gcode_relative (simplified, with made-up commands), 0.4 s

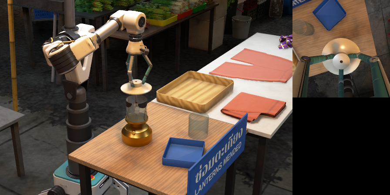R 453 -168 308, 0 0 -100, -85 -53 0, 47, tips 0 -30 198, 26 16 199, -26 15 199. Base. Camera 1297 -1847 1092, -39 82 -42, 90 43 0

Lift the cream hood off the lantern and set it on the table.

G91 G1 X28.9 Y-79.8 Z1.3 A-0.1 B0.2 C-4.2 S32.7
